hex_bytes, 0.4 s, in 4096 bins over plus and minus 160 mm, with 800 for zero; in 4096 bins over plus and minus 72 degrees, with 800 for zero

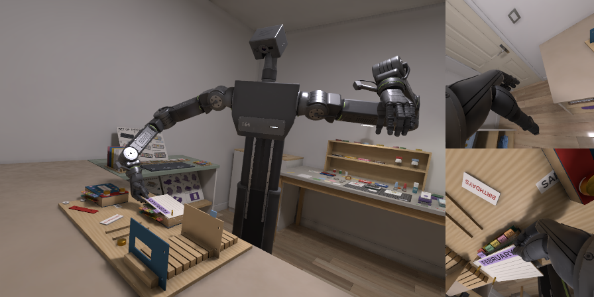R -270 333 889, 82 27 -50, -23 96 16, 0, tips 12 35 103, 20 44 105, 5 44 105, -9 36 47, -18 35 42. L 428 -19 610, 0 100 0, 29 0 96, 81, tips 13 10 103, 18 -89 104, 3 -90 105, -11 -90 102, -24 -88 86. Base. Camera 400, 1 12 99, 99 -10 0

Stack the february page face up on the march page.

80A8177FE6D97F9830FFF7E879E87181583882080483682C800800800800800800800800800800800800000800800800800800800800800800800800800800800800800800800
